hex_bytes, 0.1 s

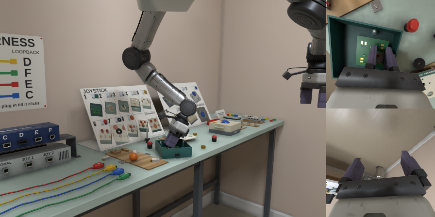R 538 115 938, 0 100 0, -5 0 100, 94. L 33 325 1128, -46 88 -11, -25 0 97, 21. Base. Camera 362, 0 15 99, 100 -1 0

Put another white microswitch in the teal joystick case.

8008008008008008000008398057C87DF81D831ACA800800800
